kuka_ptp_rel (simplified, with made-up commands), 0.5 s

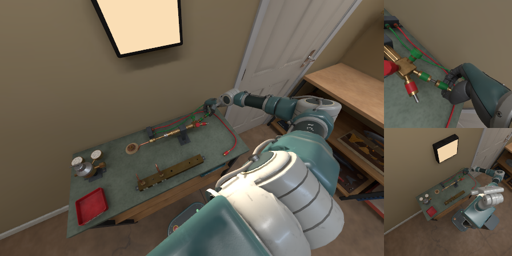R joints 18 75 -41 85 81 -29 -1, 502 -450 124, 0 7 -100, 100 8 1, 11, tips 16 33 124, 24 60 125, 5 58 124, -10 43 56, -22 42 51. Torso joints 880. Base. Head -35 55. Camera 111 -48 751, 47 -33 -82, -57 -82 0

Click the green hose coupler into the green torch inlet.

PTP_REL {A1 -0.54, A2 0.27, A3 -0.42, A4 4.30, A5 -8.87, A6 -0.43, A7 11.26}
GRIP(0.0)
SET_thumb({thumb_x 3.8, thumb_y 2.5, thumb_z -0.7})
SET_index({index_x -0.3, index_y -1.2, index_z -0.2})
SET_middle({middle_x 0.1, middle_y -1.7, middle_z -1.2})
SET_base({forward 0.0, left 0.0, turn_left -0.06})
